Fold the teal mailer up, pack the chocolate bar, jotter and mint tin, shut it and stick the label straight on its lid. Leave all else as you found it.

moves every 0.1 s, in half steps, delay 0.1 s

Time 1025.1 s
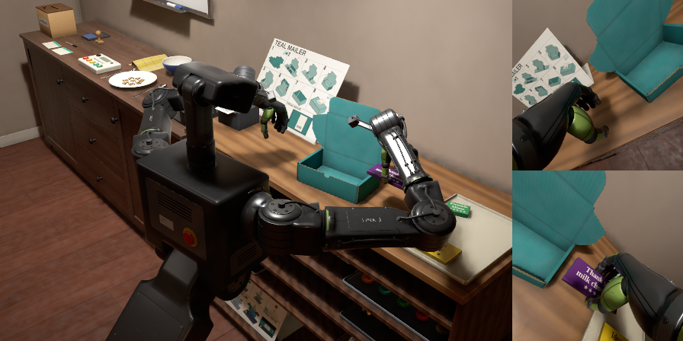C530 R590693573500600500564501577054t516515624i521583625m504583626r487583621l473579609e594671485 L515690631500600500423500436047t515484624i521422625m504422625r487421621l473420609e425668631

R426498567e490490580
R428502566
R428500566t500514498r501499500
R426504567
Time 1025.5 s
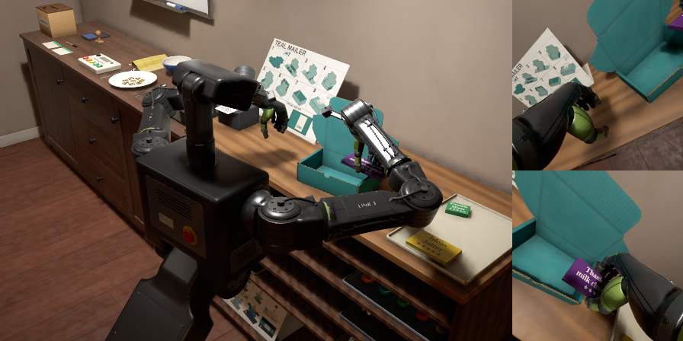C530 R572693590499600500564501577054t516515624i521583625m504583626r487583621l473579609e590670503 L515690631500600500423500436047t515484624i521422625m504422625r487421621l473420609e425667631

R428502566
R428502566
R433502561e460486572
R458498535e474490542
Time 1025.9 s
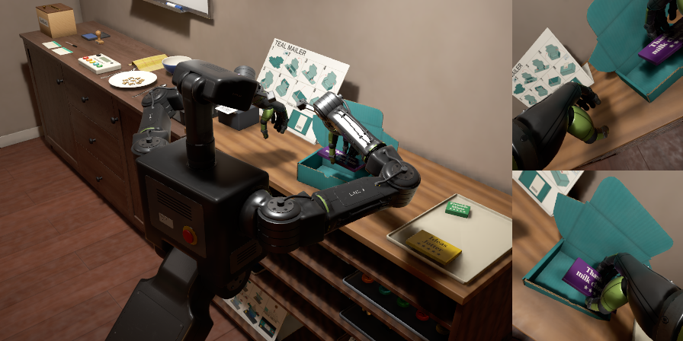C530 R558694603499600499564501577054t516515624i521583625m504583626r488583621l473579609e582668521 L515690631500600500423500436047t515484624i521422625m504422625r487421621l473420609e425668631

R488496509e492498512
R501496496502500500500t499514499m501495499
hold
R504504499
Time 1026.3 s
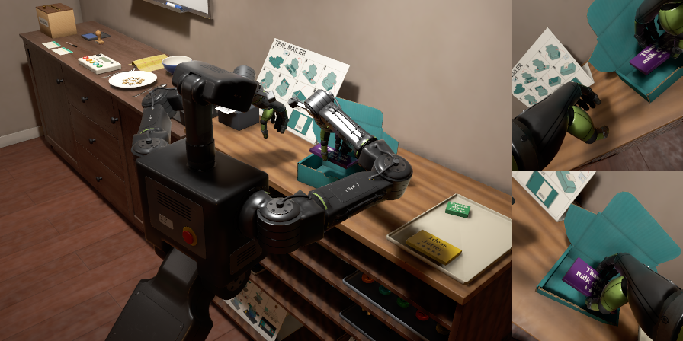C530 R557694604500600500564500577054t515514625i522583625m504583625r488583621l473579609e581667523 L515690631500600500423500436047t515484624i521422625m504422625r487421621l473420609e425668631

R514532509500498500500
R523564514500496500500 L500498498
R518584508
R506586501
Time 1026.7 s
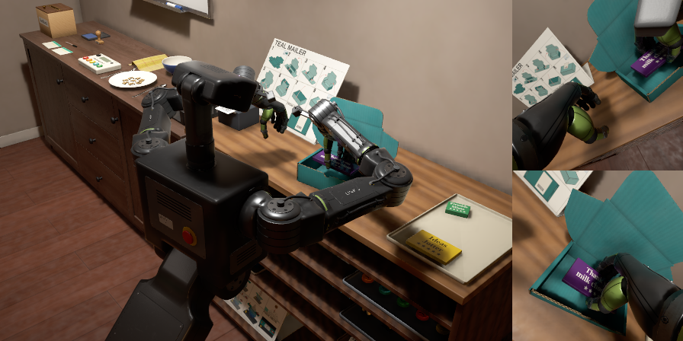C530 R560707607500600499563501578054t515514625i522583625m504583625r488583621l473579609e582675522 L515690631500600499423500436047t515484624i521422625m504422625r487421621l473420609e425668631

R499566496
R499540496
R500518498t501514498i499492500
hold
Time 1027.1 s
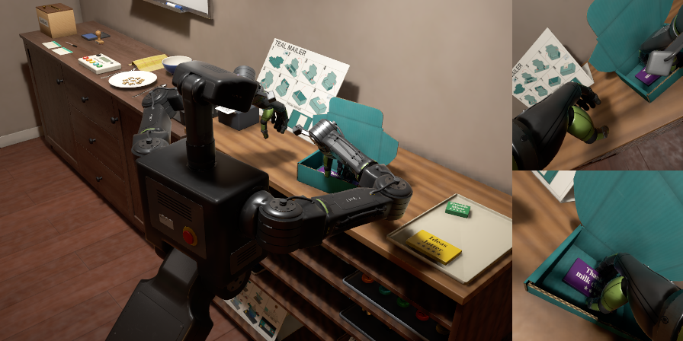C530 R560718607500600500563500578054t515514625i521583625m504583625r488583621l473579609e582681520 L515690631500600500423500436047t515484624i521422625m504422625r487421621l473420609e425668631

hold
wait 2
R499496496
R501498494
hold
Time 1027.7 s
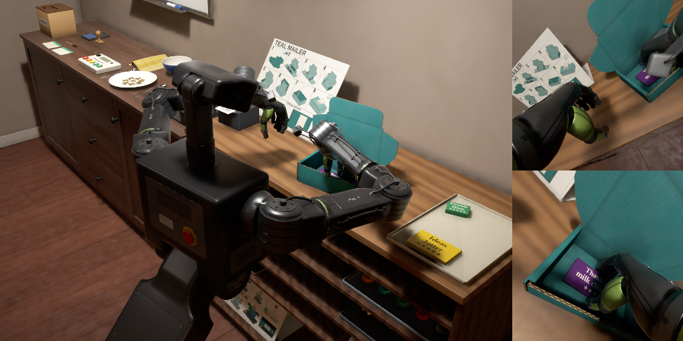C530 R560718607500600500563500578054t516515625i521583626m504583625r488583621l473579609e582681520 L515690631500600500423500436047t515484624i521422625m504422625r487421621l473420609e425668631

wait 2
Rt501507499i500496500m500498499
Rt499500500i500499500m500499500r500500501
Rt500498500i500502500m500502500r500502500l500502500
Rt500496500i500504500m500504500r500505500l500505500
Rt500491500i500508500m500508500r500507500l500511500
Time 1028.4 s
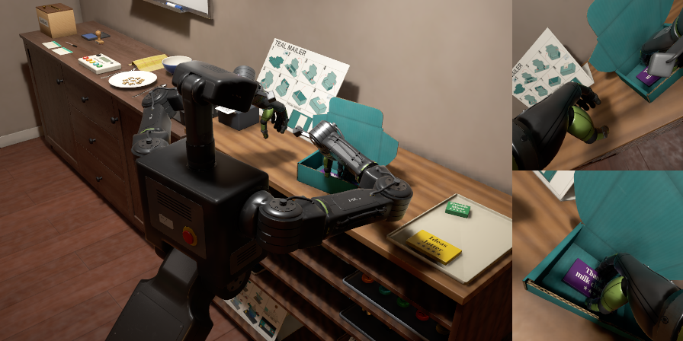C530 R560718607500600500563500578057t516512625i521585626m504584625r488584621l473580609e582681520 L515690631500600500423500436047t515484624i521422625m504422625r487421621l473420609e425668631

Ri500505500m500505500r500504500l500508500
Rt500495500i500501500m500501500r500502500
Rt500499500l500502499
R499478496e502484500
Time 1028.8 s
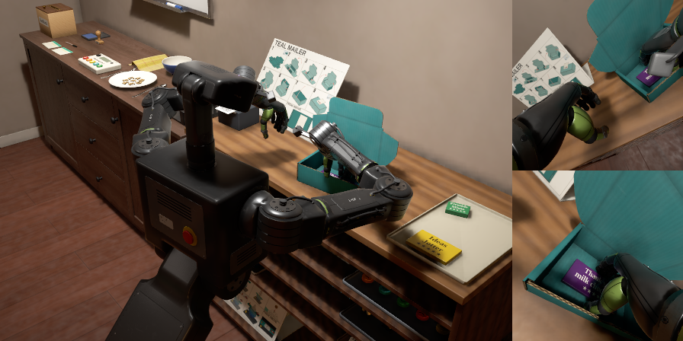C530 R560718607500600500563500578071t515504625i521590626m504589625r488589621l473589609e582681520 L515690631500600500423500436047t515484624i521422625m504422625r487421621l473420609e425668631

R497440495e502466502
R496414491e501454504
R492410489l499503499
R500416482
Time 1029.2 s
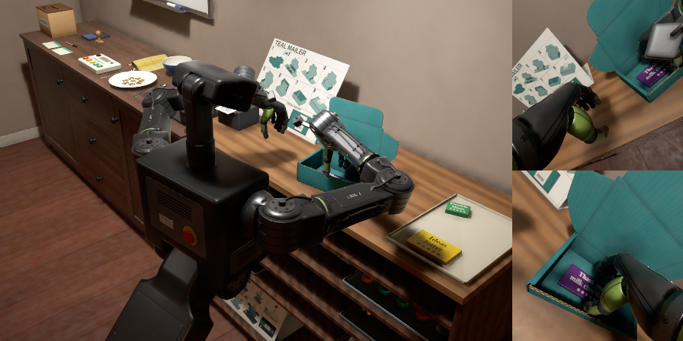C530 R560704606500600500563500578070t515504625i521589626m504589625r488589621l473588610e582672521 L515690631500600500423500436047t515484624i521422625m504422625r487421621l473420609e425667631

R516430468
R535452452
R551478440
R560494434
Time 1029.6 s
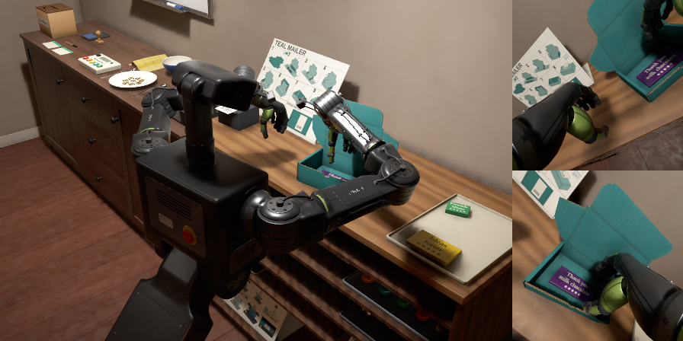C530 R565692598500600500563500578070t515504625i521589626m504589625r488589621l473588609e587668513 L515690631500600499423500436047t515484624i521422625m504422625r487421621l473420609e425667631

R561500432e529508424
R564498434500502500500t500497500i500503500m500504500r500504500l499506498e526502419
R568498437500506500500
R573498438500510500500t500494500i500506500m500507500r500506500l500507497
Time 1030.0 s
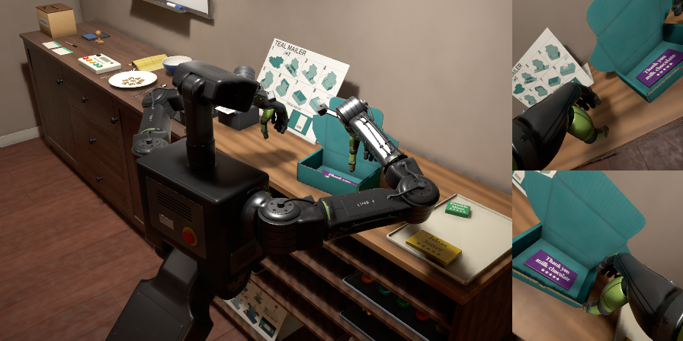C530 R581692582500600501564500576074t515502625i521591626m504592625r488592622l472593608e593669495 L515690631500600500423500436047t515484624i521422625m504422625r487421621l473420609e425667631

R574500435498512500500l500505498
R570502432498510500500t500495500i500505500m500505500r500505500l500505498
R563508428500508500500
R553516421500508500500t500497500i500502500m500502500r500503500
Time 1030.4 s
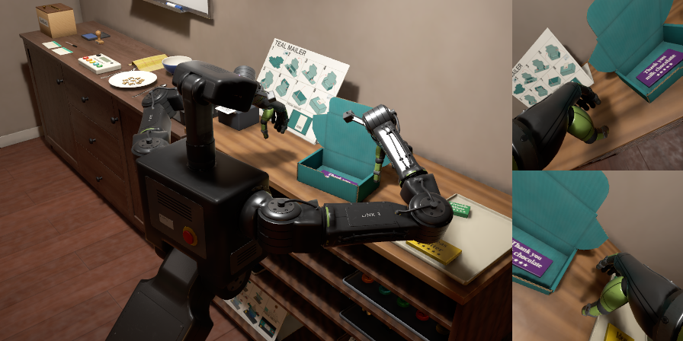C530 R597693567500600500570500571087t515496625i521598626m504598625r488598622l472598606e594672479 L515690631500600500423500436047t515484624i521422625m504422625r487421621l473420609e425668631

R544522417500506500500
R535526415500504498500
R531530414500504498500
R531530414500504500500
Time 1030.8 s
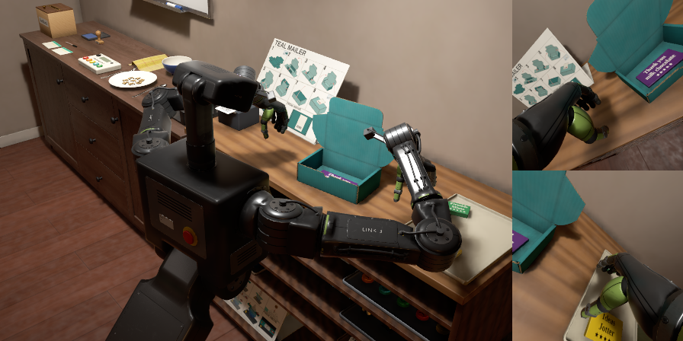C530 R605698551500600500572500569089t515494625i521598626m504598625r487599622l472599605e591675458 L515690631500600500423500436047t515484624i521422625m504422625r487421621l473420609e425668631

R529530412
R529530412500504500500
R529530414
R521522434498502500500
